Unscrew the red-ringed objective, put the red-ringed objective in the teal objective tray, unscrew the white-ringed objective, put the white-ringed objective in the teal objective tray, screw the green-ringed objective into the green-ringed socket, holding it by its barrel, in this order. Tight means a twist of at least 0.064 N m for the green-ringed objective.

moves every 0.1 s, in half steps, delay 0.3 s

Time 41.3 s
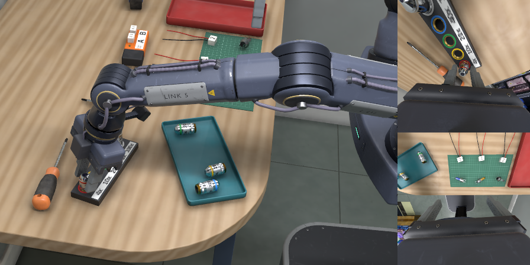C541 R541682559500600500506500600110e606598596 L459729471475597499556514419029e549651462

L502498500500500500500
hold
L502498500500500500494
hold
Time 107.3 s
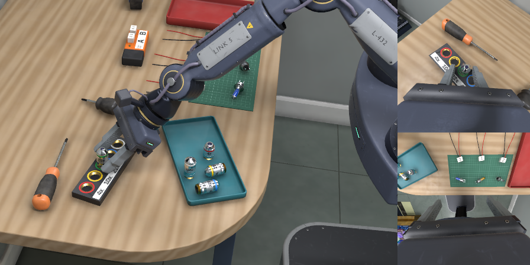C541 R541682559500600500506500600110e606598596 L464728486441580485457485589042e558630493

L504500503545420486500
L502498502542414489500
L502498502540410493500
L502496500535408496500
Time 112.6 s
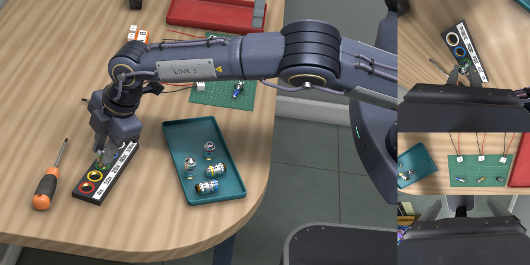C541 R541682559500600500506500600110e605598596 L465726487474597501545512412031e551645464

L504498501500502500500
L502498500
hold
hold
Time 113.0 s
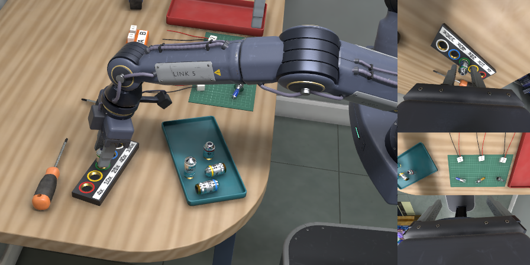C541 R541682559500600500506500600110e606598596 L465726487474597501527508404032e551645463

hold
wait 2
L502498500512454500500
L502498500524410500500
L502498500529394499500
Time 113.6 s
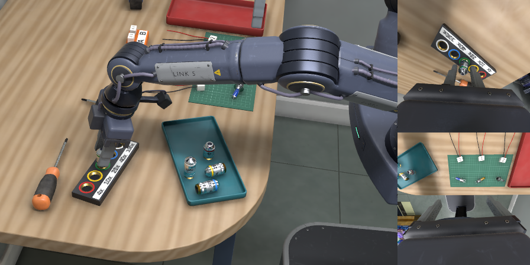C541 R541682559500600500506500600110e606598596 L465726487475597501526508404032e551645463

L502498500529392499500
L502498500529394499500
L504498501529394499500e500496512
L504498501529392499500
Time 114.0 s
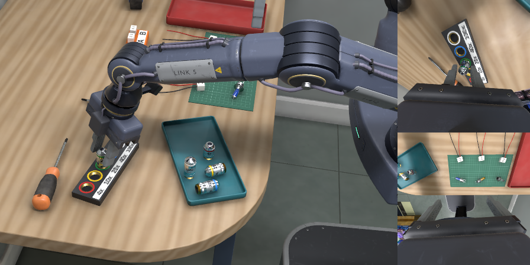C541 R541682559500600500506500600110e606598596 L465727487475597501577521440032e551643466

L502498500529390499500
L502498500527394499500
L502498500529392499500
L502498500529392499500
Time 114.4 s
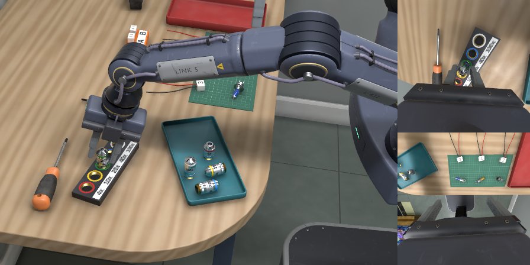C541 R541682559500600500506500600110e606599596 L465727487474597502596526509032e552642468

L502498500529394499500
L502498500529392499500
L502498500529392499500
L502498500528392501500
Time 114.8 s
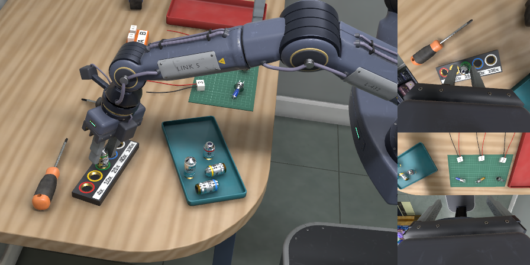C541 R541682559500600500506500600110e606598596 L465726487474597501551513585032e552640474

L502500500528392501500
L502498500529392499500
L502498500529394499500
L502498500529394499500
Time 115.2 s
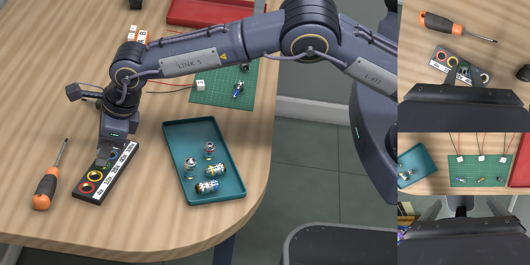C541 R541682559500600500506500600110e606598596 L465727487474596501473492596032e552638479

L504498501531390499500
L502498500528390501500
L502498500526396501500
L502498500529392499500
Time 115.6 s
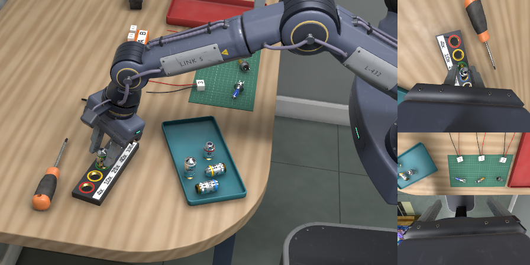C541 R541682559500600500506500600110e606598596 L465727487474597501413477543032e552638484

L502498500529394499500
L502498500528394501500
L502498500528394501500
L504500499529392499500
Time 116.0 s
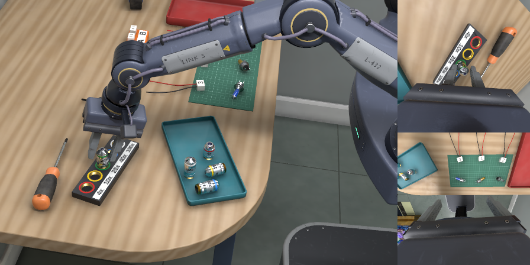C541 R541682559500600500506500600110e606598596 L465726487475597500410477463032e552639489

L504500501527402499494
L502498500518436501500
L502498500506472501500
hold
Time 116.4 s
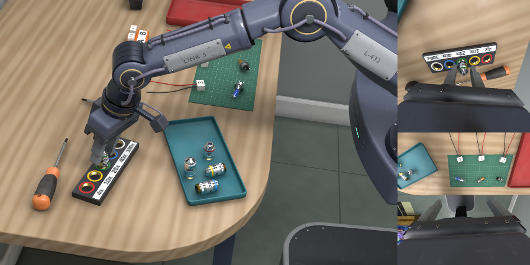C541 R541682559500600500506500600110e606598596 L465727487475597501465491407032e552640494

L502498500500500500494
hold
L502498500500500500494
hold
